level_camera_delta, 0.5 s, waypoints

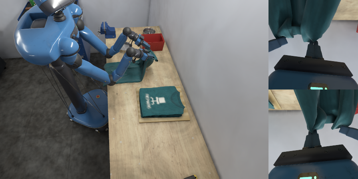R 165 855 957, 75 52 40, -47 0 88, 4. L 148 856 1084, 84 51 -19, 23 -1 97, 3. Base. Camera 1991, 2 81 58, 100 -3 0

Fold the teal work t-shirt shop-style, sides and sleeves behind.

R472481498501501498496 L473480497499499498497
